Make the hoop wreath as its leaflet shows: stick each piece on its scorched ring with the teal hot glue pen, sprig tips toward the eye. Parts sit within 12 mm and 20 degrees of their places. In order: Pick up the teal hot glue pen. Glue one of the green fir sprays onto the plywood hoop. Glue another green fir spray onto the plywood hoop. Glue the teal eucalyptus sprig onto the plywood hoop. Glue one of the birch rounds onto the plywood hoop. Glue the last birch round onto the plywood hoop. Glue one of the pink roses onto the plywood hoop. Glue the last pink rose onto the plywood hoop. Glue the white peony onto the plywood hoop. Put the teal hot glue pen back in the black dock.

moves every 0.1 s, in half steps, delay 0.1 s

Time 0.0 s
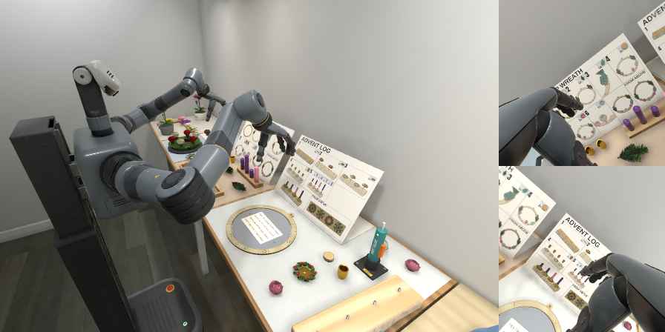C528 R521589448500600500583500555096t517487622i529606624m506607625r482607621e470566351 L462587552500600500416500445096t517513622i529394623m506393625r482393621e366585564

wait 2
Rr501490501
Rr504458495
Rr505437468
Rr503451449
Rr501479456
Rr500497478
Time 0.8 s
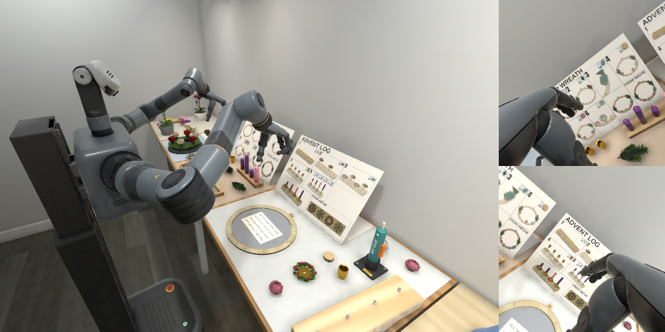C528 R521589448500600500583500555096t517487622i529606624m506607625r487543590e470566351 L462587552500600500416500445096t517513622i529394623m506393625r482393621e366585564

Rr500500492
Rr500500497
hold
Lr501511502
Lr504542495
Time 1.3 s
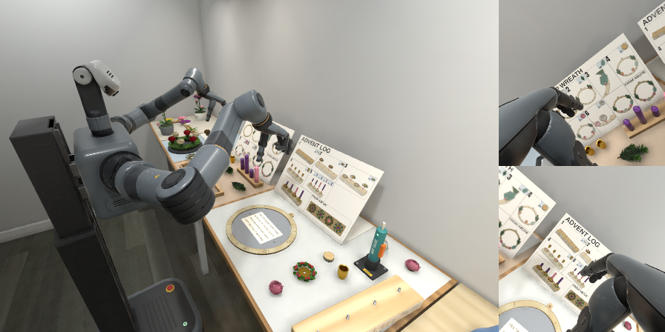C528 R521589448500600500583500555096t517487622i529606624m506607625r487540567e470566351 L462587552500600500416500445096t517513622i529394623m506393625r482393621e366585564

Lr505562468
Lr503550450
Lr501522458
hold
Lr500501493
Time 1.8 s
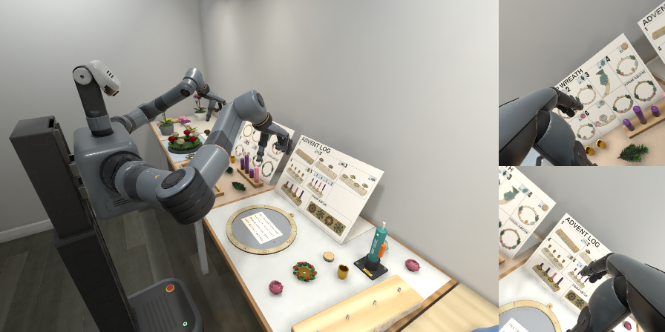C528 R521589448500600500583500555096t517487622i529606624m506607625r487540567e470566351 L462587552500600500416500445096t517513622i529394623m506393625r487460576e366585564

Lr500499495
R500496500 L500496500
R500484500e500484500 L500484500e500486500
R500470500e500468500 L500470500e500468500
R498456499e500458500 L498458499e500458500
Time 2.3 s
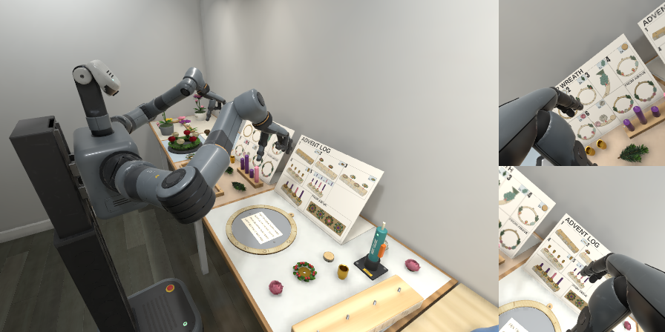C528 R522588448500600500583500555096t517487622i529606624m506607625r487540567e470565351 L463585552500600500416500445096t517513622i529394623m506393625r487460567e366583564

R498448499e502458501 L498448499e503454500
R500448500e502458501 L500448500e503454500
R500456500e502458501 L500456500e500456500
R500458500e500456500 L500458500e500456500
R500456500e500454500 L500454500e500456500
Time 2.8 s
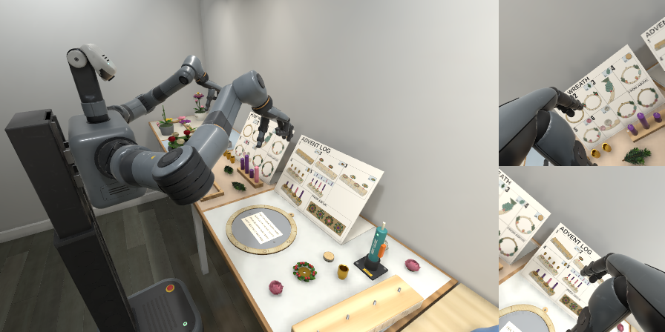C528 R521575448500600500583500555096t517487622i529606624m506607625r487540567e471554352 L462573552500600500416500445096t517513622i529394623m506393625r487460567e367571564

R500452500e500454500 L498452499e500454500
R500456500e500456500 L498456499e500456500
R500458500e500456500 L500458500e500458500
R500462500e498456499 L500462500e497458500
R499468502e497456498 L500470500e494462501
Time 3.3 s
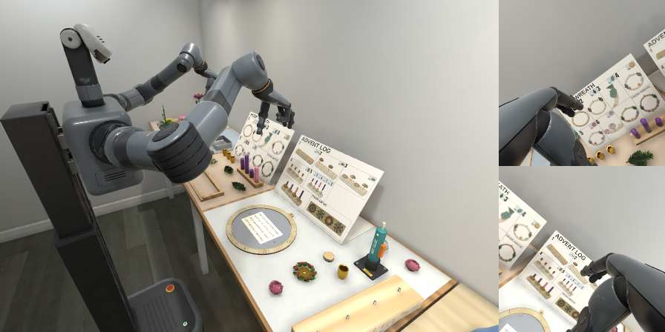C528 R522563448500600500583500555096t517487622i529606624m506607625r487540567e471542352 L462561552500600500416500445096t517513622i529394623m506393625r487460567e367560564

R497482500e497474498 L500484500e497478498
hold
hold
R503500500
hold
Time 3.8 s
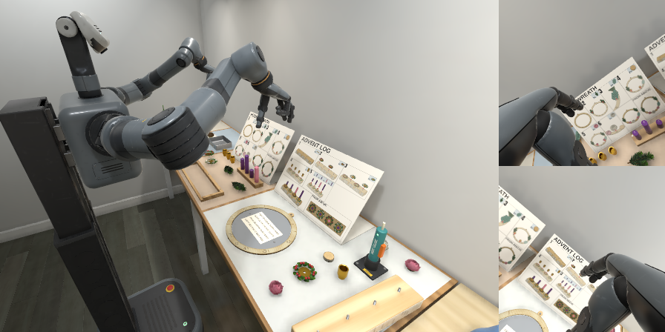C528 R521559448500600500583500555096t517487622i529606623m506607625r487540567e470536351 L462557552500600500416500445096t517513622i529394623m506393625r487460567e366554564

Rt500501500
R508506496500496500500t500506502i499494501m500494500
R522518491500488500500t500511502i499489501m500488500
R537536480500476500500t500513501i499489500m500488500
R547554470500464500500t500504500i500495500m500495500
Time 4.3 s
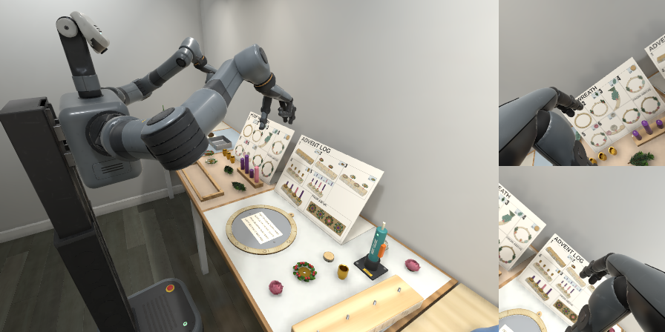C528 R524561447500600500581500559090t517493624i528599625m506601625r487540567e470536351 L462557552500600500416500445096t517513622i529394623m506393625r487460567e366554564

R548570459500452500500t500502499i500497500m500496500
R544586448500440500500t500501500i500497500m500498500
R533594439501434498500t500504500i500496500m500498500r500500498
R519600434501432498500i500499500m500499500r500501500
R503598432500432500500t500501500i500501500r500500501
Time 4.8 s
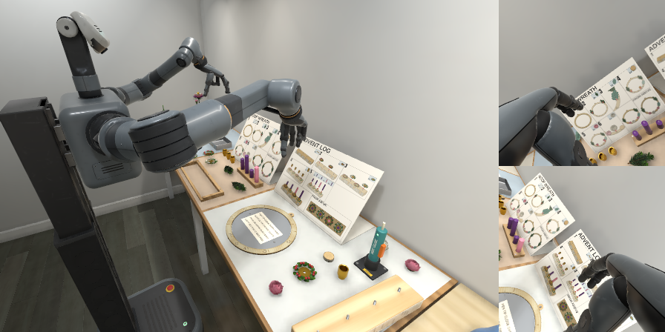C528 R535581435500600500545500589074t517501624i528591625m506593625r487540566e466536347 L463557552500600500416500445096t517513622i529394623m506393625r487460567e366554564

R485598434500432500500r500500501
R470586440500438500500
R462572447500448500500
R463554460500462500500
R466536472497474500500
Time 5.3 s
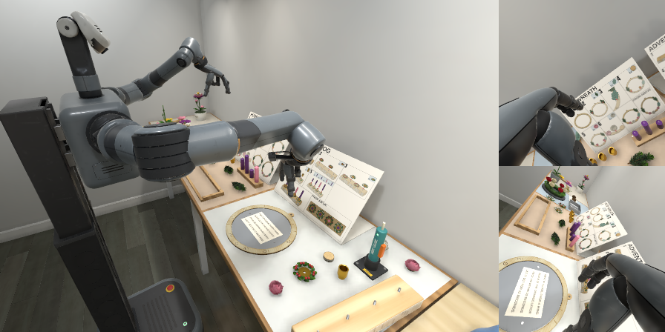C528 R531605419500600501489499599073t517502624i528592625m506592625r487540567e465540346 L463557552500600500416500445096t517513622i529394623m506393625r487460567e366554564

R478520483497484500500
R490508493
hold
hold
B500500498
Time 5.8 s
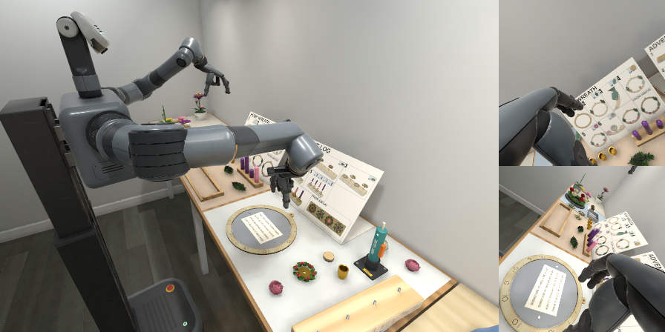C528 R526611415500600500477500597073t517502624i528592625m506592625r487540567e464539345 L463557552500600500416500445096t517513622i529394623m506393625r487460567e366554564

B500500489
B500500472
R500500497 B500500454
R500500493 L502498494 B500500440
L503498492 B500500435
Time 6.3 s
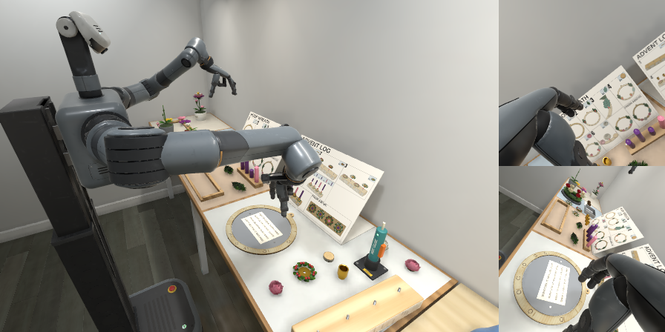C528 R523610401500600499486501599073t517502624i528592625m506592625r487540567e458539339 L473557544500600500411500453096t517513622i529394623m506393625r487460567e375554564

B500500435
L500500500 B500500441
B500500453
L498500503 B500500470
R500500503 B501500488
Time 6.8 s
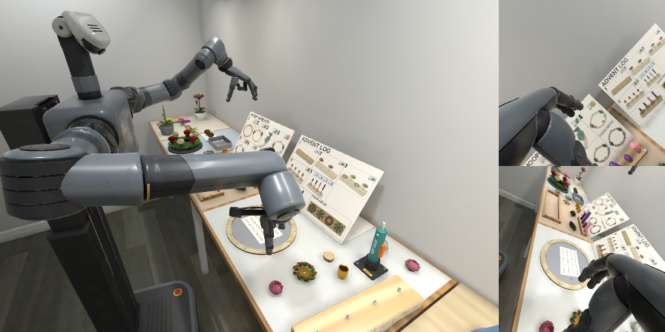C528 R513610368500600500507500600073t517502624i528592625m506592625r487540567e434539322 L494557518500600500404500473096t517513622i529394623m506393625r487460567e405554560

R501500506 L498500506 B508500498
B520500499
B535500494
B546500491
B554499489
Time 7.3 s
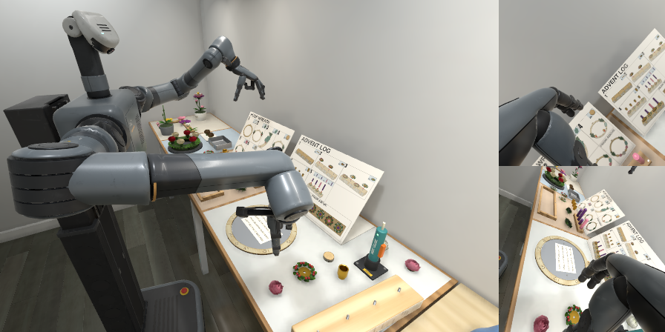C528 R520610369501600500509500600073t517502624i528592625m506592625r487540567e439539322 L504556519501600500403501475096t517513622i529394623m506393625r487460567e416554561

B558499488
B557499489
B551500492
B542500493
B530500495
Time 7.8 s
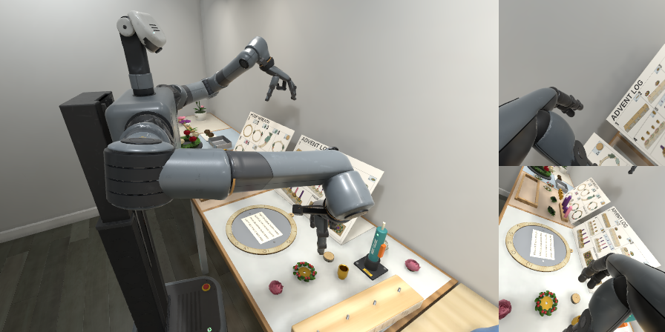C528 R548611370500600500513500599073t517502624i528592625m506592625r487540567e463539327 L538557521499600500402500479096t517513622i529394623m506393625r487460567e449554566

B515500497
hold
hold
hold
hold
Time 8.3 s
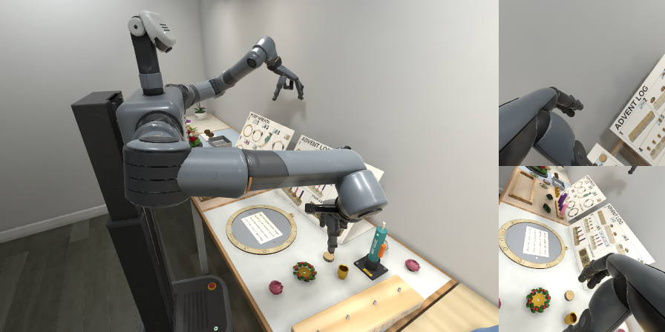C528 R552610370500600500514500599073t517502624i528592625m506592625r487540567e470540328 L543556521500600500402500480096t517513622i529394623m506393625r487460567e458554568

hold
hold
hold
hold
hold
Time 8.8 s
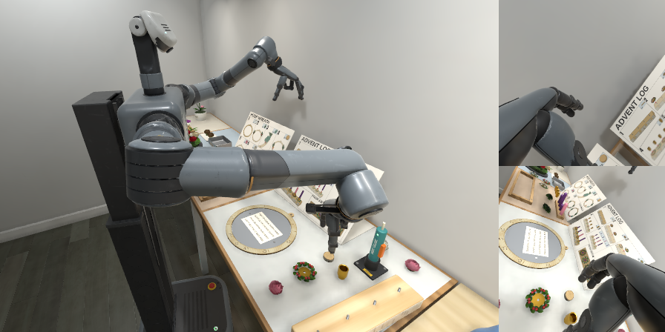C528 R552611370500600500514500599073t517502624i528592625m506592625r487540567e470539328 L543557522500600500402500480096t517513622i529394623m506393625r487460567e458554568

R497504520502498497500
R498512543504494491500
R497520568509490482500
R498526586513484472500
R503536597516478462500
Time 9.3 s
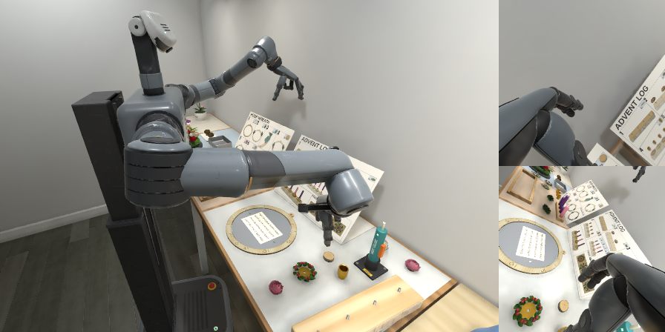C528 R552614381509599505508495600073t517502624i528592625m506592625r487540567e469540328 L543557522500600500402500480096t517513622i529394623m506393625r487460567e458554568

R511548596519472452500
R524556575519470442500
R537560547518470436500
R549560511516470432500
R558560479511472431500e488616506
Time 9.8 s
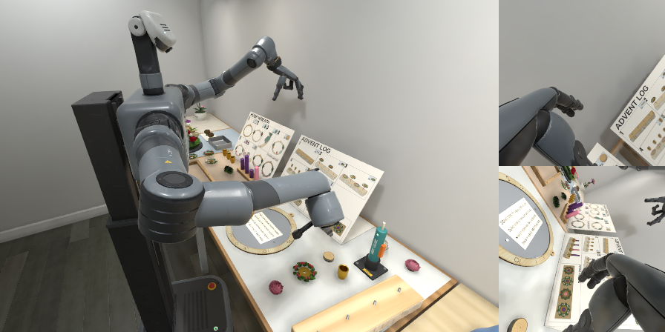C528 R559627401551582528475483595073t517502624i528592625m506592625r487540567e472555327 L543557522500600500402500480096t517513622i529394623m506393625r487460567e458554568

R565556446506478435500e482622517
R569552424504484441500e488630533
R567546420503488452500e500618547
R560542433502492467500e522584551
R551534458500496480500
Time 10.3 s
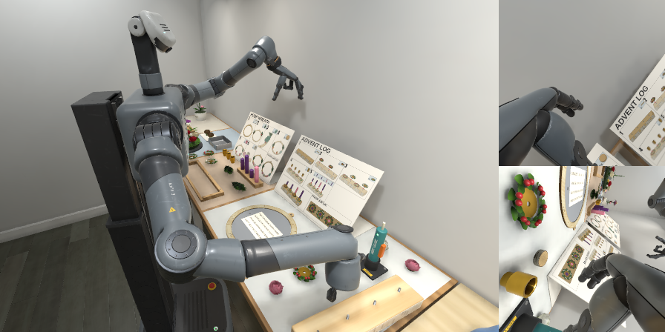C528 R578639385578545543453496588073t517502624i528592625m506592625r487540567e469587334 L543557521500600500402500480096t517513622i529394623m506393625r487460567e458554568

R540526483498498489500
R524512495
hold
hold
hold
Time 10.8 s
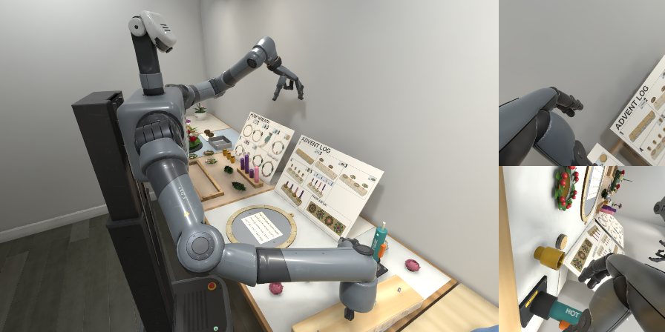C528 R585643382581539544452500588073t517502624i528592625m506592625r487540567e476594341 L543557522500600500402500480096t517513622i529394623m506393625r487460567e458554568

R518498509t500502500i500496500m500497500
R538498519t500505500i499494500m500495500
R554498528i499494500m500495500
R557498530t500504500m500495500
R545498526t500504500i500497500m500498500r500500499
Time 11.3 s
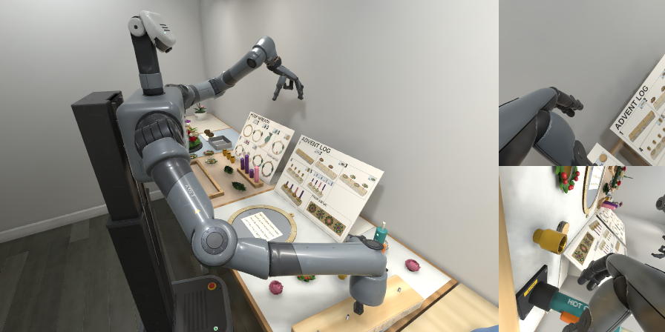C528 R593643386581539544452500588063t517506624i527585625m506587625r487540567e483595346 L543557522500600500402500480096t517513622i529394623m506393625r487460567e458554568

R530500517t500501500i500499500m500498500r500499500
R514500505t500501500i500501500r500500501
Ri500501500r500500501
hold
hold
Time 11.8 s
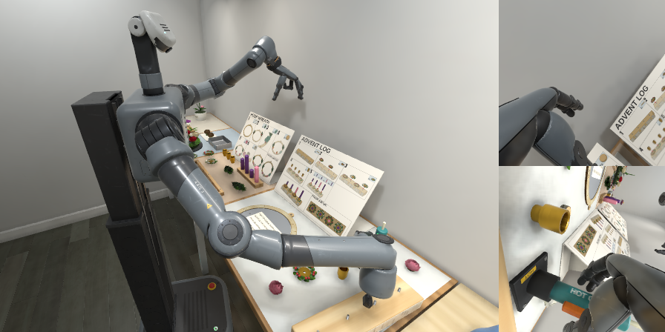C528 R599643389581539544452500588060t517509624i527585625m506585625r487540567e490594352 L543557522500600500402500480096t517513622i529394623m506393625r487460567e458554568

Rt500502500i500497500m500497500
Rt500505500i499495500m500495500
Ri499495500m500495500
Rt500504500i500495500m500495500
Rt500504500i500495500m500495500
Rt499504500i500495500m500495500
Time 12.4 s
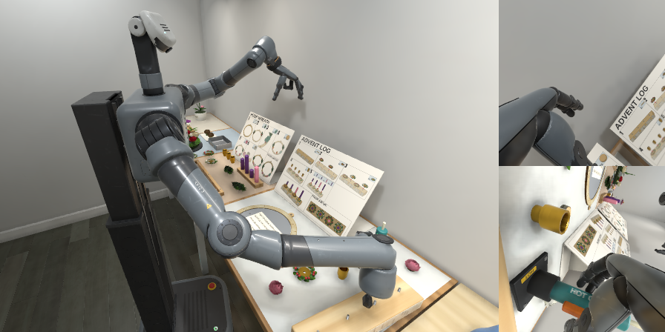C528 R599643388581539544452500588049t517513624i526579625m506579625r487540567e490594352 L543557522500600500402500480096t517513622i529394623m506393625r487460567e458554568

Rt499504500i500495500m500495500
Rt500504500i500495500m500495500
Rt500504500i500495500m500495500
Rt500504500i500495500m500495500
Rt500501500i500499500m500499500
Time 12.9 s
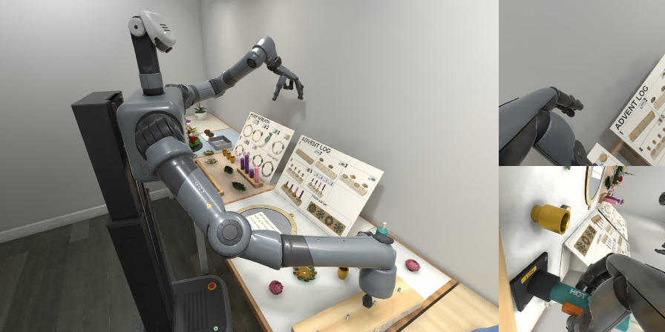C528 R599643388581539544452500588036t517519624i526572625m506571625r487540567e490594352 L543557522500600500402500480096t517513622i529394623m506393625r487460567e458554568

Rt500505499i500499499m500499499r500500499
R500498500t501506499i500498499m500498499r500500497
R502486501t500506499i500497500m500497499
R502470501i500496500m500496499r500500497e492486484
R500452500r500500497e490482477
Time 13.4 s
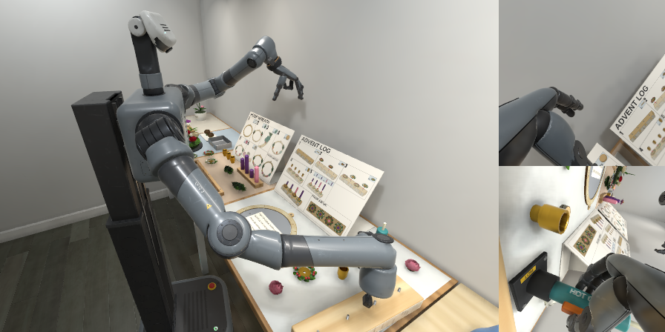C528 R599642389581539544452500588035t517520624i526572625m506571625r487540565e490594352 L543557522500600500402500480096t517513622i529394623m506393625r487460567e458554568

R497442500m500497499r500500497e487480473
R499442502e490480477
R500454500r500501498e492484484
R500472500501500498500e494492491
hold
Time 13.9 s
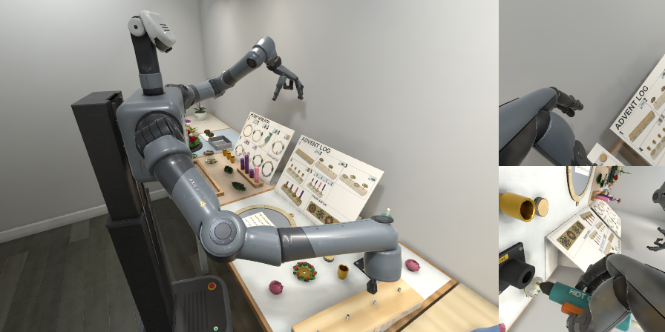C528 R599629389581539544452500588034t517520624i526571625m506570624r487540561e488589346 L543557522500600500402500480096t517513622i529394623m506393625r487460567e458554568

hold
hold
R500484500
R500468500
R500462500i500498499
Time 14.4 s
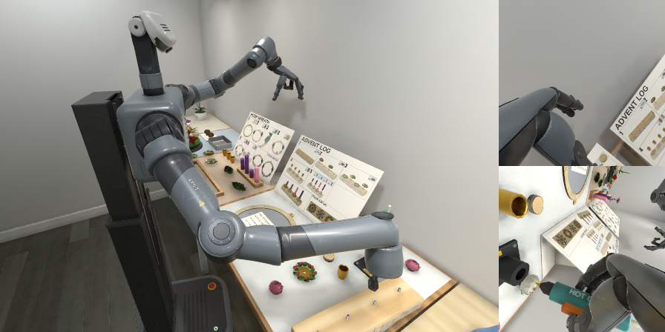C528 R599626389581539544452500588034t517520624i526571625m506570624r487541560e487589345 L543557522500600500402500480096t517513622i529394623m506393625r487460567e458554568

R498468499m500498500
R498480499
R500492500t500505500
Ri500497500r500500501
hold
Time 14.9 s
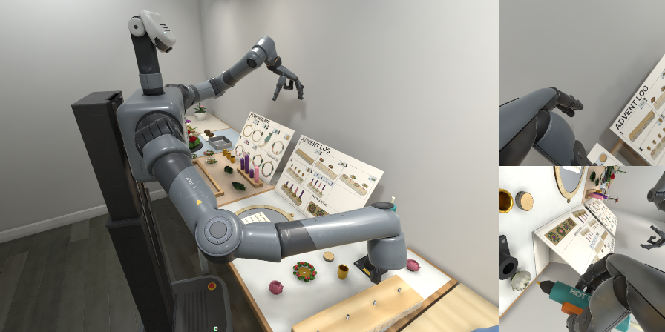C528 R599620389581539544452500588035t517520624i526571624m506570625r487541560e486586343 L543557522500600500402500480096t517513622i529394623m506393625r487460567e458554568

hold
B500500495
B500500486
B500500475
R499500494500502500500 L501500496 B500500465
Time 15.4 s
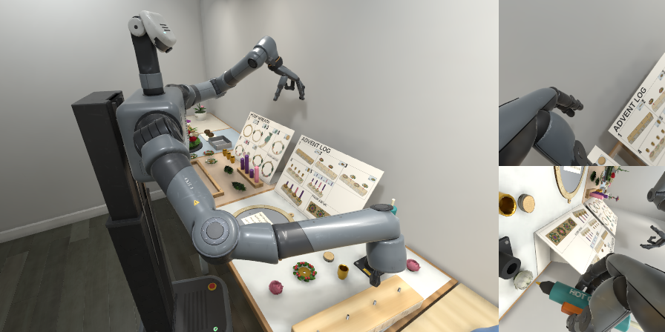C528 R598620385582539542454500589034t517520624i526571625m506570625r487541561e485587342 L545557519500600500402500482096t517513622i529394623m506393625r487460567e459554567

B500500456
R498500496 B500500447
R497500498 B500500440
L498498499 B500500434
B500500429
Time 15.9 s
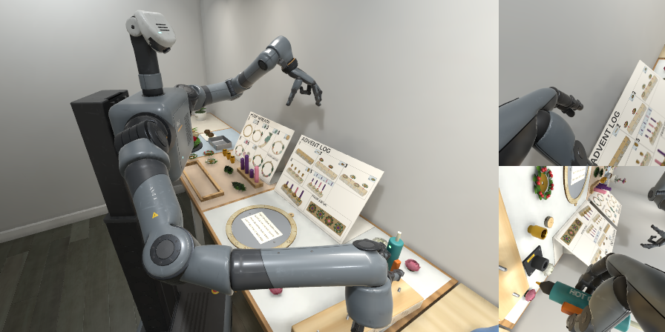C528 R583620351589539525472500596034t517520624i526571625m506570625r487541561e466586332 L556557493500600500400500500096t517513622i529394623m506393625r487460567e480554558

R498498499 B500500424
L500500497 B500500420
B500500418
B500500418
R497498500 B500500418
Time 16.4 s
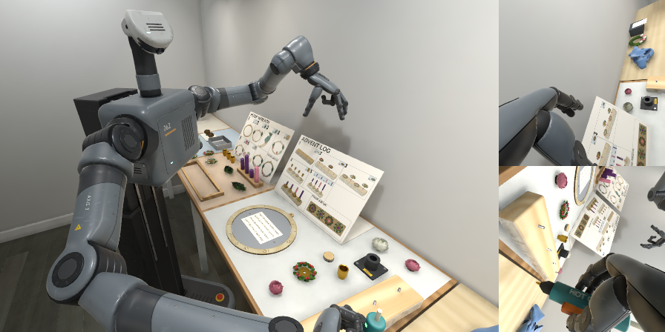C528 R549620306592539499501500600034t517520624i526571625m506570625r487541561e432586322 L564557450500600500404500529096t517513622i529394623m506393625r487460567e509554535

B500500419
B500500422
B500500427
B500500433
R500498503 B500500439
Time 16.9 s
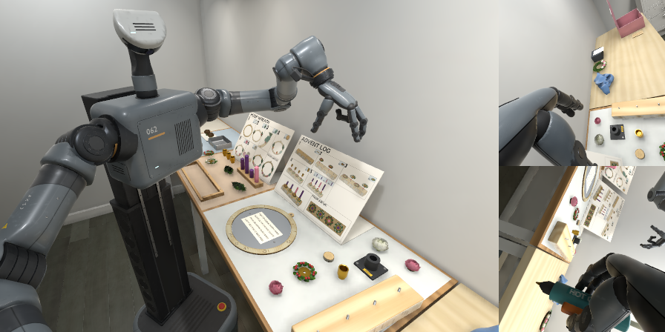C528 R504620274588539473529500596034t517520624i526571625m506570625r487541561e396586322 L559557407500600500417500555096t517513622i529394623m506393625r487460567e531554503

R502498504 B500500446
L501498506 B500500454
B500500464
R503498502 B500500473
B500500483
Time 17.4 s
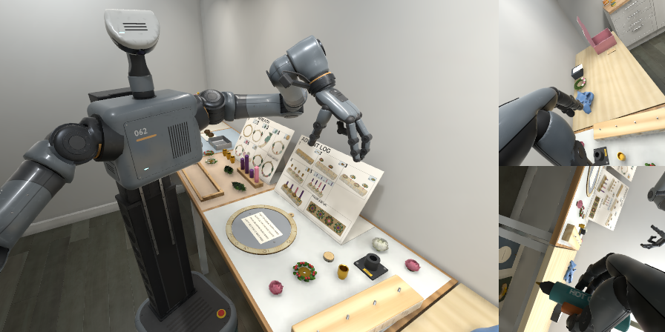C528 R473620261582539458546500589034t517520624i526571625m506570625r487541561e372587328 L551556383500600500427500569096t517513622i529394623m506393625r487460567e540554480

R506498502 L504502505 B500500493
B493500499
B480500501
B464500501
R488490509 B452500501
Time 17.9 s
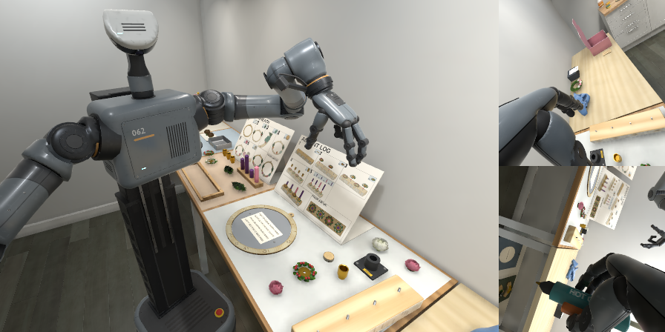C528 R467622263581540456548500588034t517520624i526571625m506570625r487541561e367587332 L547558383499600501429499570096t517513622i529394623m506393625r487460567e538554479

B445500500
B443500500
B446500500
B454500500
B466500500
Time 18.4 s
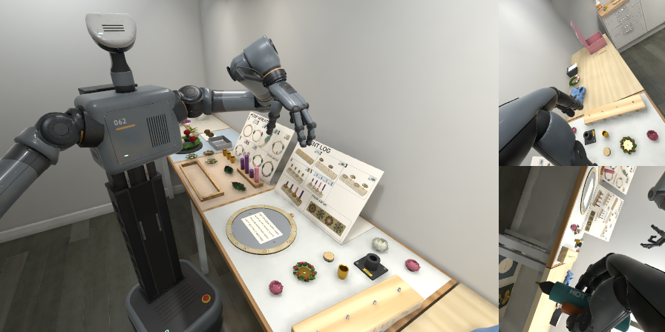C528 R444619285581538456548500588034t517520624i526571625m506570625r487541561e347587351 L524556405500600500429500570096t517513622i529394623m506393625r487460567e518554499

B481500500
L504502495 B494500504
B500500514
R505504496 B501500530
R506500502 L506502502 B500500546
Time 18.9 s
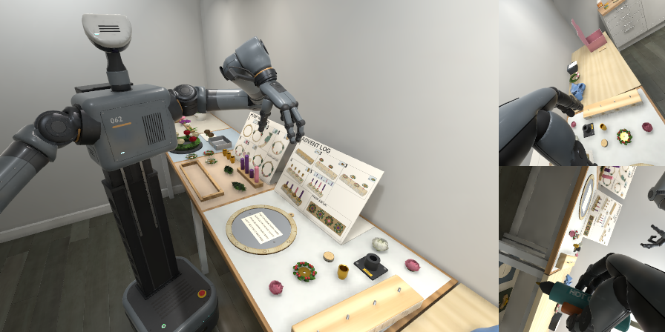C528 R444620290582539458546500589034t517520624i526571625m506570625r487541561e341587357 L521557412500600500427500569096t517513622i529394623m506393625r487460567e511554507

R504494508500498500500 L502498511 B500500558
B500500567
B500500572
R503502500 B500500573
B500500571
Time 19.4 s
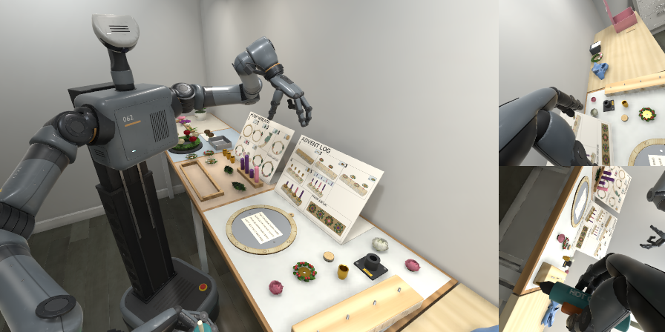C528 R485620309590539479523500597034t517520624i526571625m506570625r487541561e368587350 L532557446500600500413500550096t517513622i529394623m506393625r487460567e501554534

B500500565
R497496500 L498498503 B500500556
R496496499 B500500545
L497498498 B500500530
R496500495 B500500514
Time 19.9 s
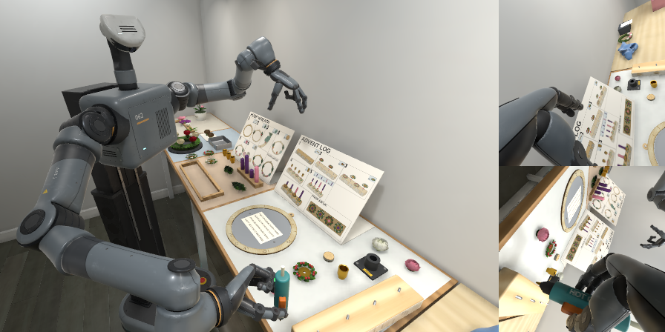C528 R518620334592539498502500600034t517520624i526571625m506570625r487541561e396587350 L535557478500600500405500531096t517513622i529394623m506393625r487460567e484554558

R495500494 L499500492
hold
L498498499
hold
hold
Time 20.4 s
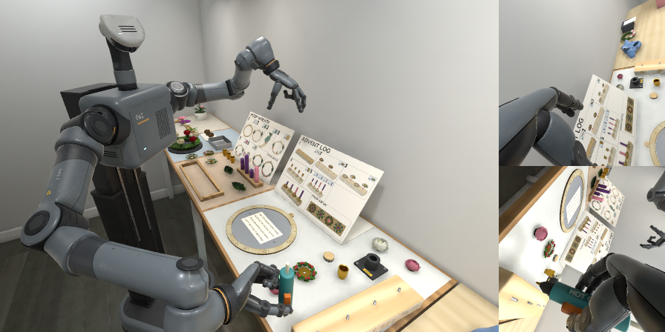C528 R519620335592539499501500600034t517520624i526571625m506570625r487541561e399587350 L535557478500600500404500529096t517513622i529394623m506393625r487460567e482554560

hold
R500500500
hold
hold
R495490516500498500500 L490512513500510500500t500499500i500501500m500501500
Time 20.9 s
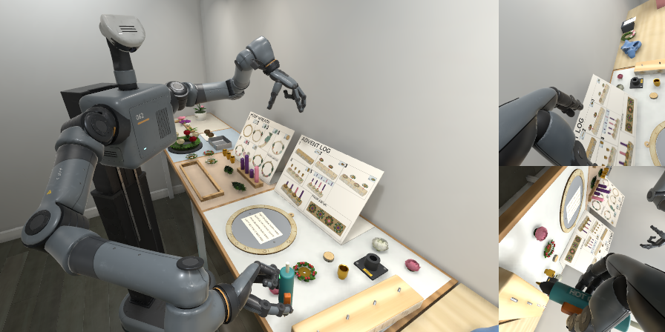C528 R519620335592539499501500600034t517520624i526571625m506570625r487541561e399587350 L535557478500600500404500530096t517513622i529394623m506393625r487460567e482554560

R493484537499494502500 L479528524500520500500t500494502i499506501m500507500
R488488563499490504500 L465546541500532500500t500488502i499511501m500512500
R482498584498486506500 L456558552500542500500t500487501i499507501m500512500
R480506594499484504500e472498497 L451564559500548500500t500496500i499505500m500505500
R480508597499484504500e478496496 L449568559502552501500t500498499i500504500m500504500e402502574
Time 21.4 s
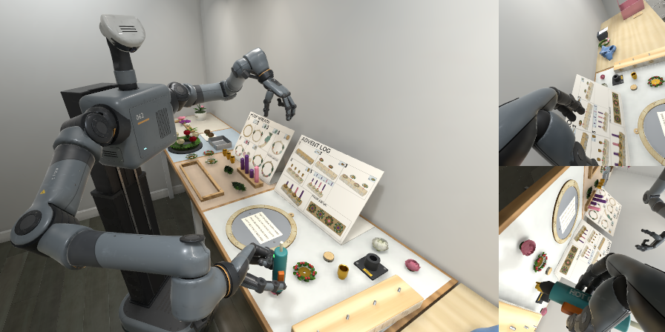C528 R516619350591542506492501600034t517520624i526571625m506570625r487541561e394587349 L527568488500600500416500554079t517500624i528404625m506406625r487460567e472558573

R480512597501484506500e483500500 L447570558502554501500t500498500i500501500m500502500e405502564
R480514594499482504500e489504502 L448568556500552503500t500496500i500501500m500503500r500500498e415522547
R479514599500482503500e493506502 L447570561500554503500t500499500i500501500m500501500r500500499
R478514606500480503500e495508504 L444574568500558503500r500500501
R478514613500480503500e502510504 L439580575500562503500i500501500m500499500r500500501
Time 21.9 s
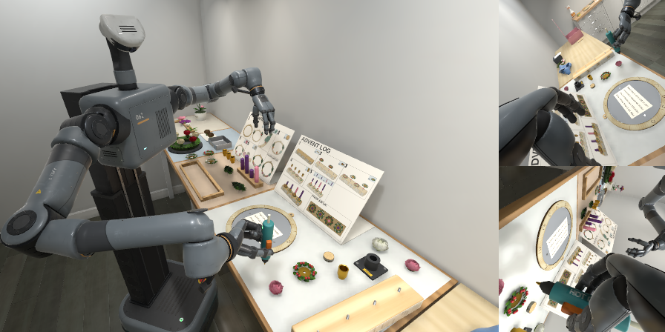C528 R511623377587545520477501597034t517520624i526571625m506570625r487541561e390587349 L513586504500600500452500588074t517498624i528407625m506408625r487460566e447565588

R477512618500478503500e508512506 L437582578502566504500
R477512618502478501500e511514508 L435580577502566504500
R477512615501480498500e516516509 L437580575502566504500
R477512615501480498500e519518512 L437580575502566504500
R476510616503478500500e525520514 L435578577502568504500
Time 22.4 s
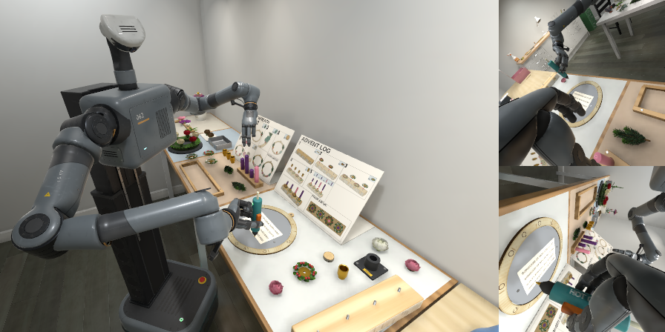C528 R504627409581546536459500591034t517520624i526571625m506570625r487541561e392590351 L496608524500600500510500600074t517498624i528408625m506408625r487460567e429582589

R477510618501478498500 L435580577502568504500
R477510618501480498500 L435580577502566504500e463478513
R477508618502480497500 L437580575502566504500e473442523
R476510616504480495500 L439584572500564503500e482438521
R476514612504480495500 L445590564500556503500e494444515
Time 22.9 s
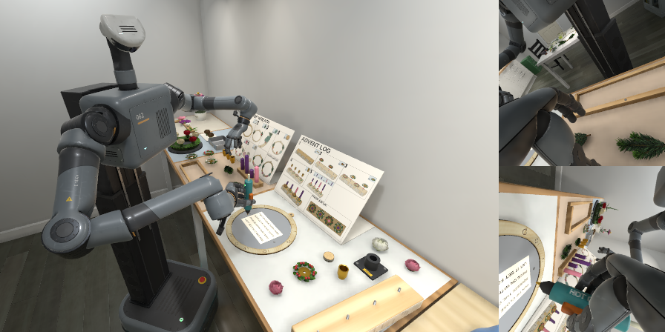C528 R498630441573544552442500582034t517520624i526571625m506570625r487541561e400596356 L479629544499600501566500575074t517498624i528408625m506408625r487460567e418579591

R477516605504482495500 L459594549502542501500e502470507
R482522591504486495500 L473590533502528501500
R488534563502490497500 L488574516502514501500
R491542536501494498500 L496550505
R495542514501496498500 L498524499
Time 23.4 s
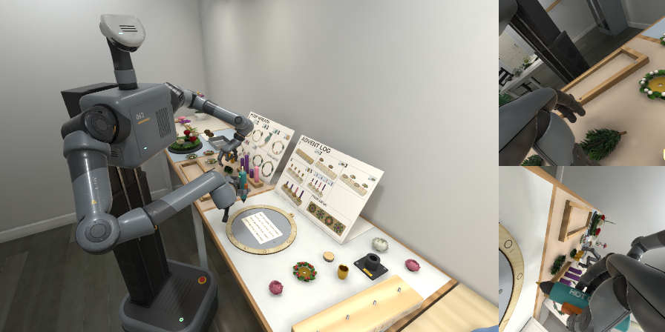C528 R493636465567539562432500573034t517520624i526571625m506570625r487541561e408604365 L471652554498600501584501554074t517498624i528408625m506408625r487460567e418573593

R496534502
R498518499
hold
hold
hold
